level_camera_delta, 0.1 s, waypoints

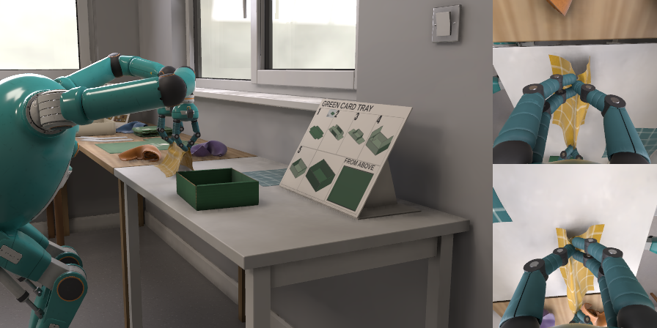R -206 266 1917, -1 100 -1, -93 -1 -37, 0, tips 0 -8 145, 12 4 146, -12 3 147. L -282 266 2108, 0 100 0, 93 0 36, 0, tips 0 5 143, 12 -6 144, -12 -3 146. Base. Camera 365, 0 17 99, 100 1 0

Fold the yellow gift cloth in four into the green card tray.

R511489503500498500501t500516491i500489495m500487493 L512490503501499500500t500489494i500507497m500512494 B500500500
